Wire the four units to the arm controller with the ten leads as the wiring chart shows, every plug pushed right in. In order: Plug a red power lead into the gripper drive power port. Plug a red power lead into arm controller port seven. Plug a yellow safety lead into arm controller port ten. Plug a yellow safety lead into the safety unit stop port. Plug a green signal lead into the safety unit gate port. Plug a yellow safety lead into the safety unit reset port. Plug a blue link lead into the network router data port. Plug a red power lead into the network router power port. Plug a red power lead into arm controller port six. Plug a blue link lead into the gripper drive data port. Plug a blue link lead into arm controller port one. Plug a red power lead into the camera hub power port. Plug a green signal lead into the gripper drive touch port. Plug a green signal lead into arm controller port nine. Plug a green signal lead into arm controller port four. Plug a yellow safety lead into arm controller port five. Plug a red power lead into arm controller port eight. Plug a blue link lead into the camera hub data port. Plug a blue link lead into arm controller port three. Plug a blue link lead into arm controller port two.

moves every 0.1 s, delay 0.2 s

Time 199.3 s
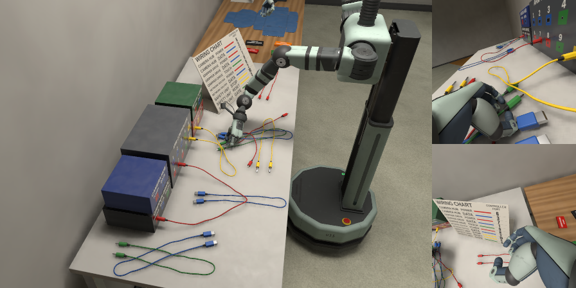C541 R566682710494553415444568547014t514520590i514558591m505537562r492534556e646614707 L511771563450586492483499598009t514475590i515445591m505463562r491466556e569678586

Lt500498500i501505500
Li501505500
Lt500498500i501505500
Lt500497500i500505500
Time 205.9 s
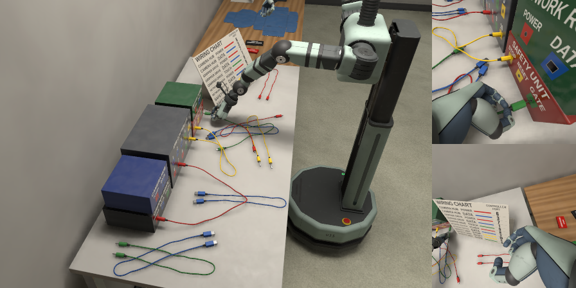C541 R566682710494553415444568547014t514520590i514558591m505537562r492534556e646614707 L494763607439560551515446583000t515470591i516456592m505462553r491464547e568670582

hold
Lt501494497i501506496
Lt501493497i502507496
Lt501492496i502508495
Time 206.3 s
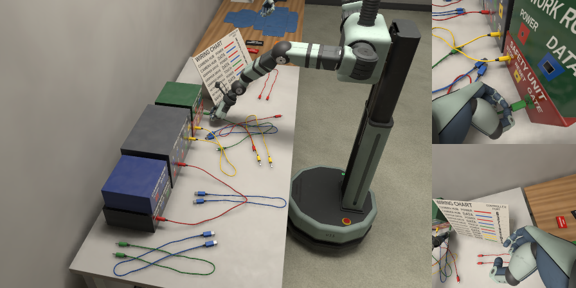C541 R566682710494553415444568547014t514520590i514558591m505537562r492534556e646614707 L492763608439560551515446583000t514470591i516456592m505462553r491464547e568671582

L499499500t501489494i501510493
L498498500t503483489i502516488m500500501
L497498500t505479486i504520484
L494498500t505478485i504520483m500499500
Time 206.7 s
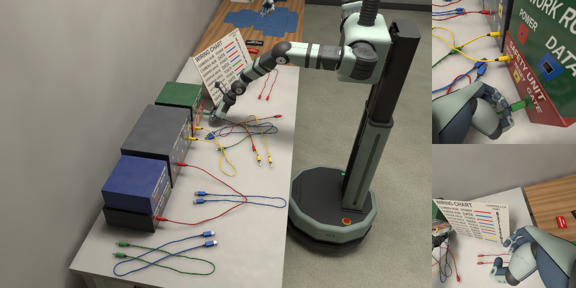C541 R566682710494553415444568547014t514520590i514558591m505537562r492534556e646614707 L492763608439560551515446583000t513469591i516456592m505462553r491464547e568672583

L492498501501500501500m500500499
L492499502r500499499
L491497502
L489496502
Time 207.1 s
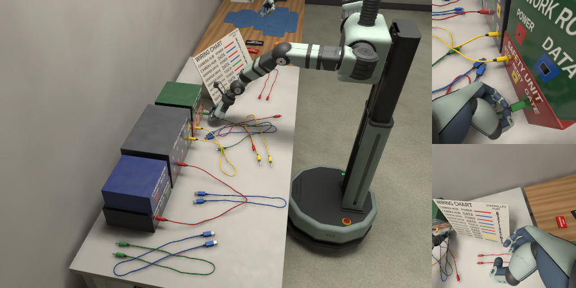C541 R567682710494553415444568547014t514520590i514558591m505537562r492534556e646614707 L491763608439560551515445582000t513469591i516456592m505462553r491464547e568673583

L488496502
hold
Lt506481487i504516486
Li504516487
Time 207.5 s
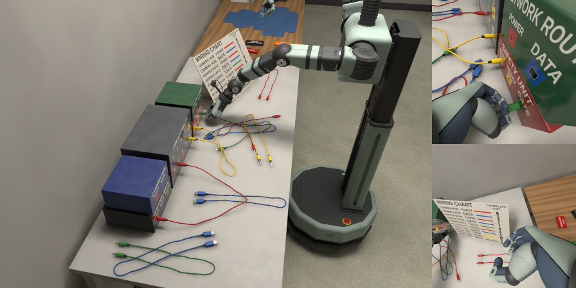C541 R566682710494553415444568547014t514520590i514558591m505537562r492534556e645614707 L487761609438560551515445582000t512465588i517461589m505462553r491463547e568675584

Lt507485492i502511492
Lt505498502i499497504m500500501r500501501
Lt505502503i499493505m500500503r500502503
Lt504503503i498493504m500501505r500502505
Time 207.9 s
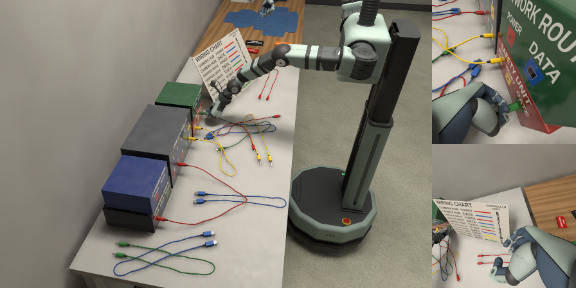C541 R566682710494553415444568547014t514520590i514558591m505537562r492534556e646614707 L487761609438560551515445582000t510460586i518467586m505462553r491463547e568675584

Lt505503503i499494503m500501506r500501505
Lm500501505r500501504
Lt504504502m500500504r500501503
Li500495502r500500502
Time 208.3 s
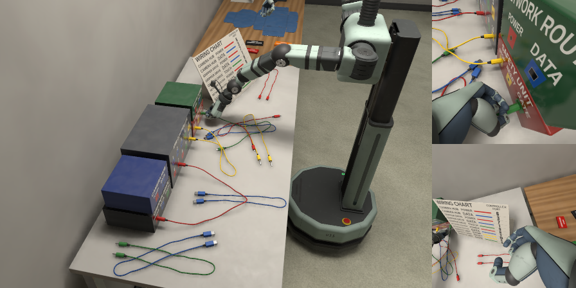C541 R566682710494553415444568547014t514520590i514558591m505537562r492534556e646614707 L487761608438560551515445582000t510461588i517462589m506464559r491466552e568675583

Lr500500502
hold
Lt503504502i500495503r501500500
Li501495503r500500499
Lm500500499
Lt503504501r500500499
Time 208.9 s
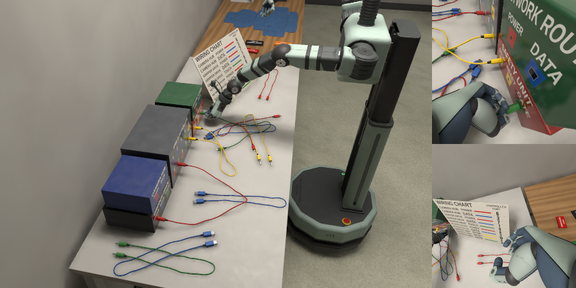C541 R566682710494553415444568547014t514520590i514558591m505537562r492534556e646614707 L487761608438560551515445582000t510462588i517461589m505464561r492466555e568675583

Li501496501m500500498r500500498
Lt502504501m500500498
Li501496502m500500498r500499498
Lm500500498
L501499499
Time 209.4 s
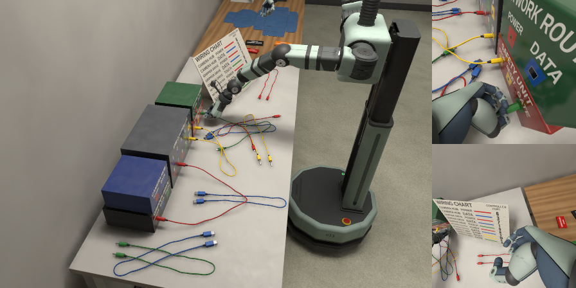C541 R566682710494553415444568547014t514520590i514558591m505537562r492534556e646614707 L487762609438560551515445582000t510463587i518459589m506463560r492466553e568675584

Lr500500499
Lt501499501i500500501
Li499501500
Lt502498500i499502500
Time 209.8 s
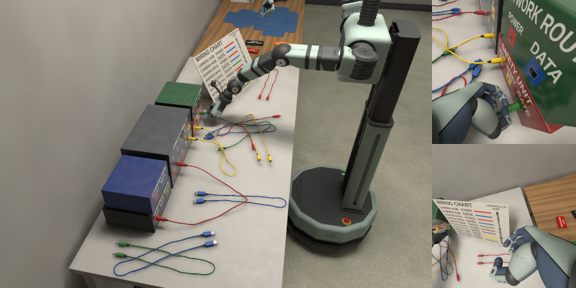C541 R566682710494553415444568547014t514520590i514558591m505537562r492534556e646614707 L487761609438560551515445582000t512466588i519456590m506463558r492465551e568674583

L501499498t502499501i499501500
L504496497t501505501i498496501m500500502r500500502
L510491495t501512502i498488501m500500504r500501504
L516484492t501514501i498485501m500500504r500501504
L519478491i498489500
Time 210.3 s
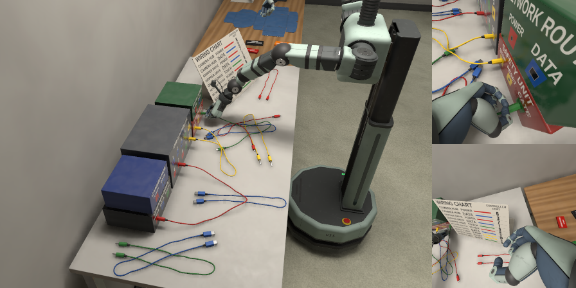C541 R566682710494553415444568547014t514520590i514558591m505537562r492534556e646614707 L488761608438560551515445582000t513466589i517456591m506464558r492465551e568673583

L520474490
L521472490500501499500i499499500
L523471491500502499500
L526478491499502499500
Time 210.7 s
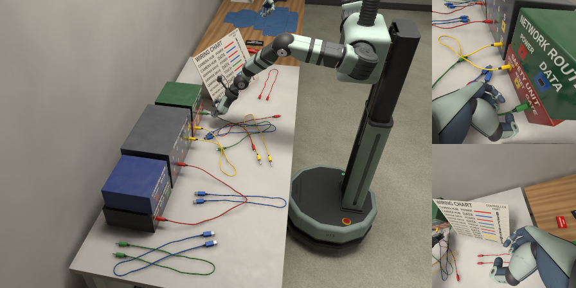C541 R566682710494553415444568547014t514520590i514558591m505537562r492534556e646614707 L496752605438560551515445582014t514479590i515442592m506464562r492466555e568659578

L529492491499502498500
L528507491500502498500
L521519493500502499500
L508523496
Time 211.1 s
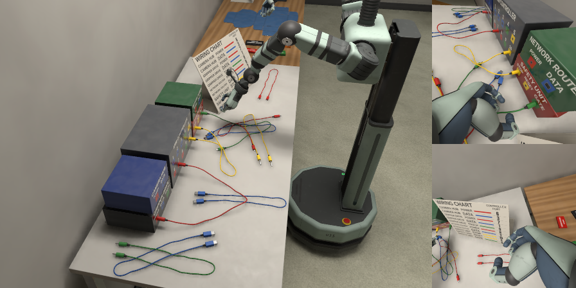C541 R566682710494553415444568547014t514520590i514558591m505537562r492534556e646614707 L509744601441561553517445582015t514480590i514442592m506464562r492466555e570646572

L494519500500501499500
L483512502
L477506504
L475503505
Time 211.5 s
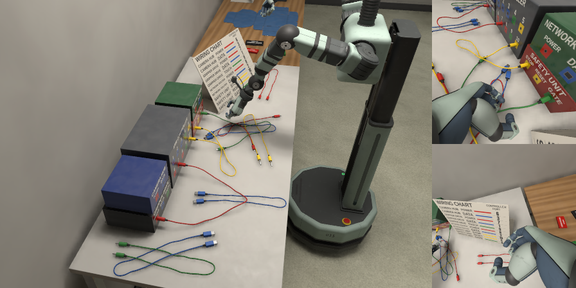C541 R566682710494553415444568547014t514520590i514558591m505537562r492534556e646614707 L511752600443562554518445582015t514480590i514442592m506464562r492466555e569651572

L476502505
L480502504
L486501502
L492500500
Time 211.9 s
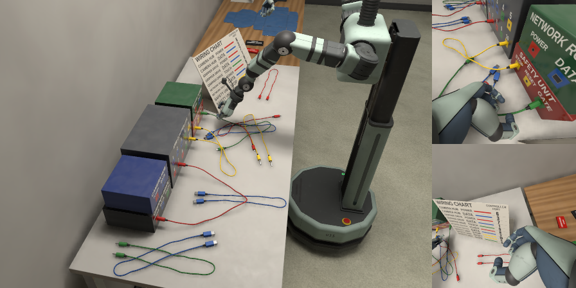C541 R566682710494553415444568547014t514520590i514558591m505537562r492534556e646614707 L500755603443562554518445582015t514480590i514442592m506464562r492466555e567658575

L498500499
hold
hold
hold
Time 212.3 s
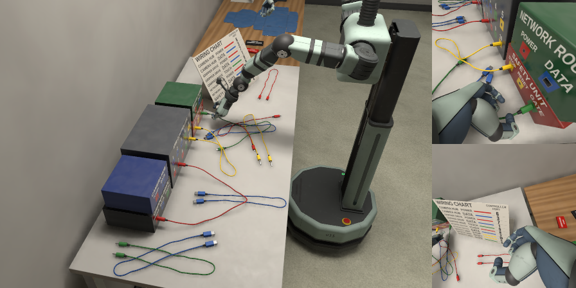C541 R566682710494553415444568547014t514520590i514558591m505537562r492534556e646614707 L495755603443562554518445582015t514480590i514442592m506464562r492466555e567661576

L498503502
L496507504
L494510506
L492511508
L493511508
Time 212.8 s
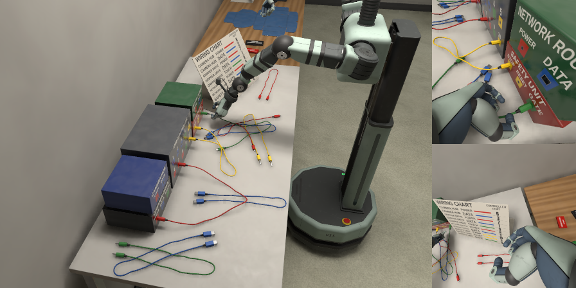C541 R566682710494553415444568547014t514520590i514558591m505537562r492534556e646614707 L494757605443562554518445582015t514480590i514442592m506464562r492466555e567664577

L494509506
L495506504
L497504503
hold
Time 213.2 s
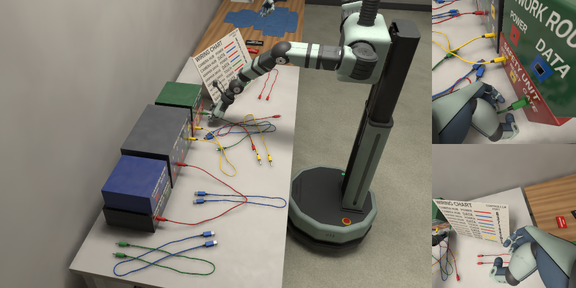C541 R566682710494553415444568547014t514520590i514558591m505537562r492534556e646614707 L491762608443562554518445582015t514480590i514442592m506464562r492466555e567671581

L500499500
Lt500498500i500502500
Lt500495500i500505500
Li500505500
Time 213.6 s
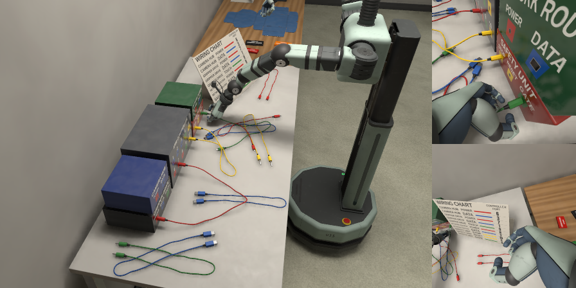C541 R566682710494553415444568547014t514520590i514558591m505537562r492534556e646614707 L489763609443562554518445582015t514480590i514442592m506464562r492466555e568674582

Li501505500
Li501505500
Lt501498500i501505500
Lt500498500i500505500
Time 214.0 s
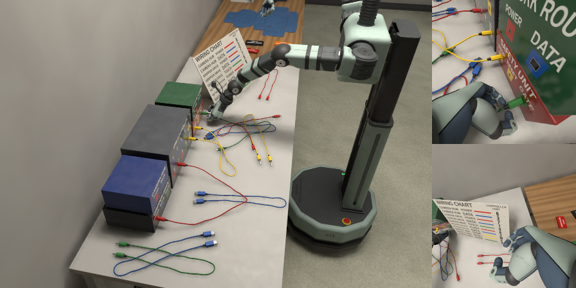C541 R566682710494553415444568547014t514520590i514558591m505537562r492534556e646614707 L489763609443562554518445582006t514475591i515448592m506464562r492466555e568674582

Lt500497500i500501500
Lt500497500
Lt500496500
Lt500496500
Lt500496500
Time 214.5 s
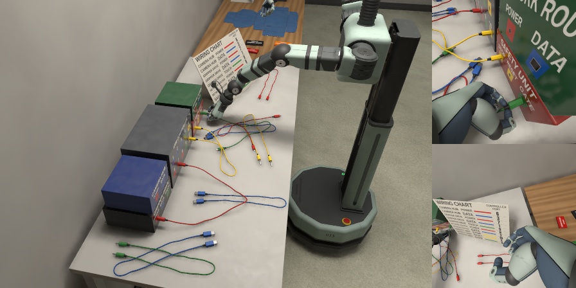C541 R566682710494553415444568547014t514520590i514558591m505537562r492534556e646614707 L489763609443562554518445582002t514472591i515451592m506464562r492466555e568674582

Lt500496500
Lt500500499i500502499
Lt501497498i501506498m500500499r500500499
Lt501495496i501508496m500500497r500500497
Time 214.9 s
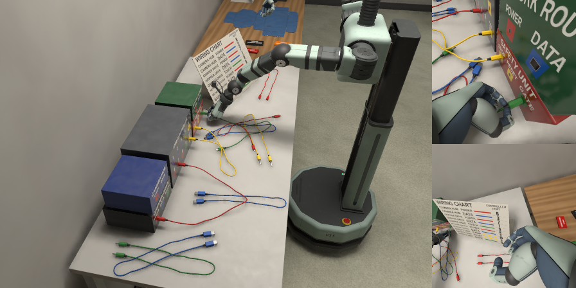C541 R566682710494553415444568547014t514520590i514558591m505537562r492534556e646614707 L490763610443562554518445582000t514468591i515450592m506464562r492466555e568674582

Lt501496498i501507497
L501499499i501505497m500500497r500500498
Li501504498m500500497r500500498
Lr500500498
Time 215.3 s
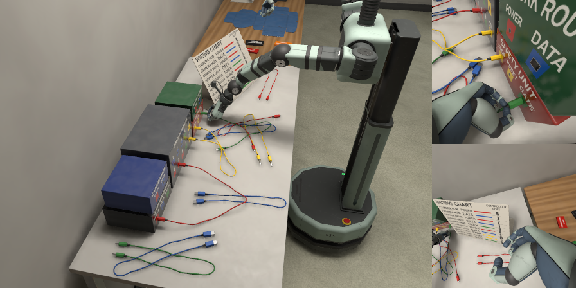C541 R566682710494553415444568547014t514520590i514558591m505537562r492534556e646614707 L489763609443562554518445582000t515468590i515453592m506464559r492466552e568674582

Lm500500497r500500498
Lt501496498i501505497r500499498
L500499499t501492496i502508495
L499498499t501491495i502510494m500499498r500499498
L497498500t501490494i501511494
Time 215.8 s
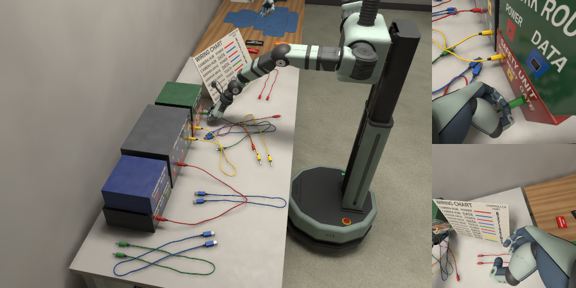C541 R566682710494553415444568547014t514520590i514558591m505537562r492534556e646614707 L490763609443562554518445582000t515468590i516453592m506463555r492466550e568674582

L495497500t501487493i501513492
Lt502485491i501515491r500499499
L496497501500500501500t502483489i501516489m500500499
Lt504481487i504518487
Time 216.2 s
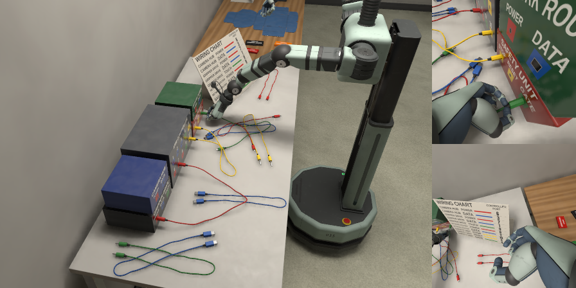C541 R567682710494553415444568547014t514520590i514558591m505537562r492534556e646614707 L489763609443563554517445582000t514467590i517453591m506462553r492465548e568675582

Lt504480486i504519486
hold
L496497501
L494497502
L492496502
L491496503
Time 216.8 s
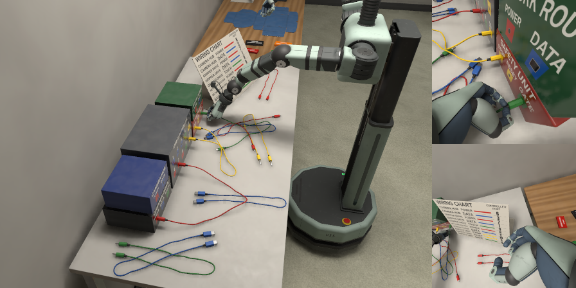C541 R567682710494553415444568547014t514520590i514558591m505537562r492534556e646614707 L489763609443563553517446582000t514467590i515453591m506462553r492464547e568676583

hold
hold
L496498500
L500499498
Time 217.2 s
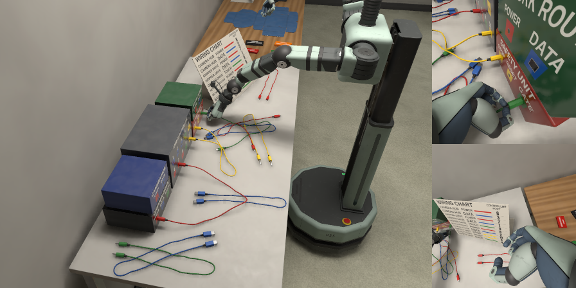C541 R567682710494553415444568547014t514520590i514558591m505537562r492534556e645614707 L489763609444563553517446582000t513467590i515453591m506462553r492464547e568676583

L501500498t503487492i503513491m500500502r500500501
Lt501500498i500500498m500500505r500501504
Lt501510501i499490500m500499507r500501504
Lt500513501i498488501m500501508r500502507
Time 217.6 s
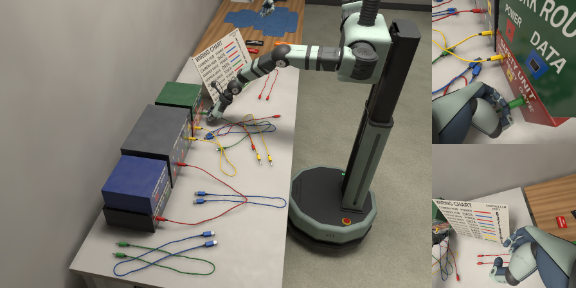C541 R566683710494553415444568547014t514520590i514558591m505537562r492534556e645614707 L489763609443562553517446582000t514467590i515453591m506463553r492464548e568675582

Lt500513501i498488501r500501506
Lt500506500i500496500r500501506
Lt500501500
R501500498 L502499499i500501500r500500501
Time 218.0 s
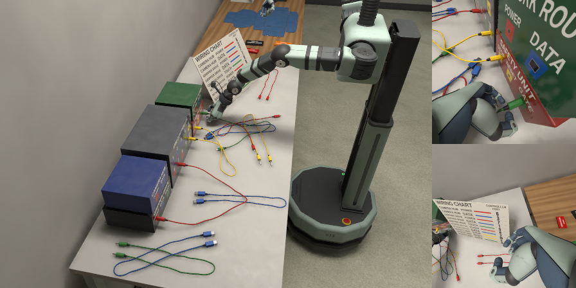C541 R566682710494553415444568547014t514520590i514558591m505537562r492534556e646614707 L489763609443562554518446582014t514479591i514442592m506463562r492466555e568675582

R498504494503500501500 L505496497t500496499i500504499m500500499r500500498
R494510489506501503500 L509492495t500499500i500501500m499500500
R488518481510501505500 L514486492
R483525474513502507500 L518480489
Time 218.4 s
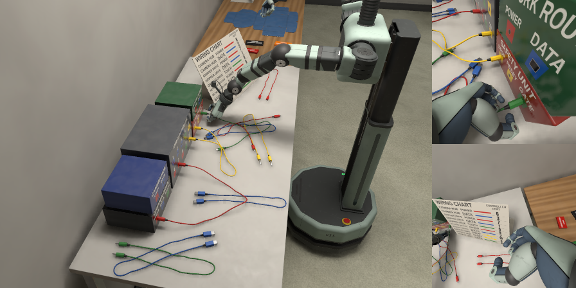C541 R566684710493554416444567548014t514520590i514558591m505537562r492534556e645613706 L490762609443562554518446582014t514479590i514442591m506464562r492467557e568673582

R480530471515502508500 L518473489500502500500t500501500e501466489
R480532469516502509500 L517468489501504500500e504462486
R479534469516503510500 L514462488502507499500
R479533469515503510500 L511457486502511499500
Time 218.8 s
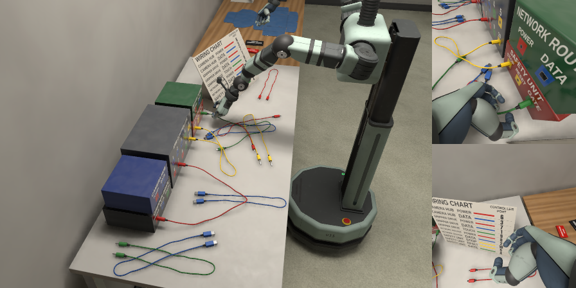C541 R558695700486567428439552560014t514520590i514558591m505537562r492534556e637610697 L496754605443562554519446582014t514479590i514442591m505464562r492467555e568660577

R479532469514502511500 L510456484502512499500
R479533469514502511500 L512457483502512499500
R479532470513503511500 L514458481502513499500
R482529473512502511500 L515458477502514499500
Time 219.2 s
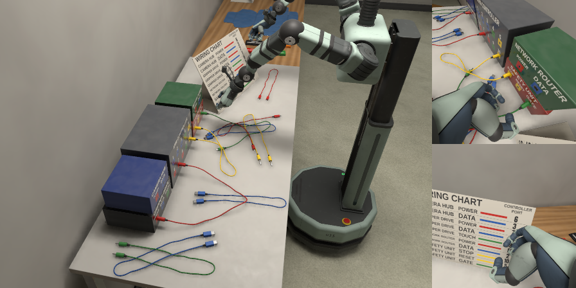C541 R548710688472579446436527572014t514520590i514558591m505537562r492534556e622612684 L502736600452561563530443577014t514479590i514442591m505464562r492467555e572641565

R487521479509501510500 L516460475502514499500
R492513487506501507500 L518462474503513499500
R497505495 L520464474503513498500
L521465473502514498500
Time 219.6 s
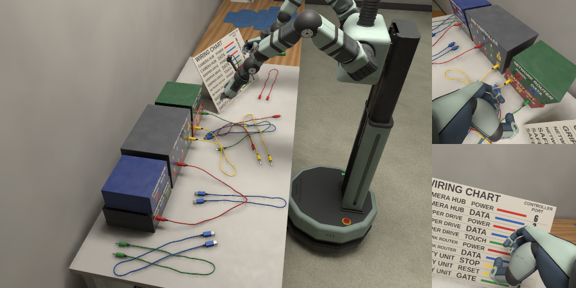C541 R539723677459582461435503576014t514520590i514558591m505537562r492534556e607622669 L509718590467560573544441568014t514479590i514442591m505464562r492467555e582627548

L521467472502515498500
L521469471502515498500
L520471470502515498500
L520473471502516498500
